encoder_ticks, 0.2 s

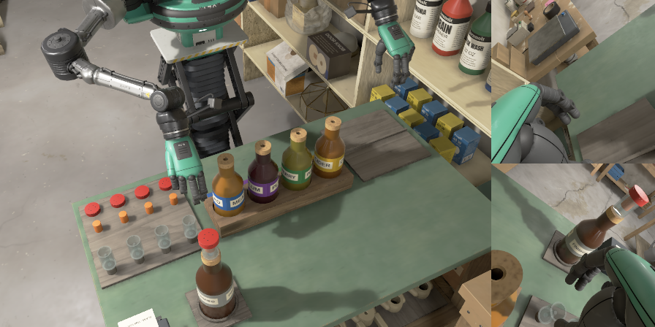R joints 81 50 -80 88 56 -65 47, 610 -251 181, -1 -1 -100, 100 -9 -1, 44, tips 15 17 124, 24 76 125, 6 76 125, -10 40 66, -22 39 60. L joints 96 76 -88 107 -110 65 -140, 521 341 257, 0 -1 -100, -100 -7 0, 53, tips 15 -13 124, 24 -80 126, 7 -81 125, -10 -40 66, -22 -40 59. Torso joints 341. Base. Camera 1367 -437 1043, -65 27 -71, 41 91 -3
2965,2622,1137,3048,2686,1312,2587,44,15,17,124,24,76,125,6,76,125,-10,40,66,-22,39,60,3142,2910,1044,3268,800,2787,452,53,15,-13,124,24,-80,126,7,-81,125,-10,-40,66,-22,-40,59,341,0,0,2048

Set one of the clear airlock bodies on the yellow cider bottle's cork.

2926,2622,1134,2990,2685,1381,2543,43,15,17,124,24,76,125,6,76,125,-10,41,66,-21,38,60,3142,2911,1044,3268,799,2787,452,53,15,-13,124,24,-81,126,7,-81,125,-10,-40,66,-22,-40,59,341,0,0,2048
